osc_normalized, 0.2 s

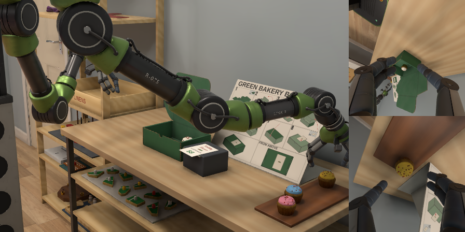R 785 -467 94, 23 25 -94, -71 71 1, 83, tips 0 -51 146, 12 50 147, -12 50 147. L 533 378 204, 12 -51 -85, 85 49 -18, 44, tips 0 31 146, 12 -30 146, -12 -30 147. Base. Camera -414 -1141 614, 62 73 -28, 77 -64 1

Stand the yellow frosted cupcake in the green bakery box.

[0.003, -0.005, -0.004, 0.000, 0.000, 0.000, -0.33, 0.000, 0.000, 0.000, 0.000, 0.000, 0.000, 0.000, 0.000, 0.000, 0.001, -0.002, 0.000, 0.000, 0.000, 0.000, 0.30, 0.000, 0.000, 0.000, 0.000, 0.000, 0.000, 0.000, 0.000, 0.000, 0.000, 0.000, 0.000]
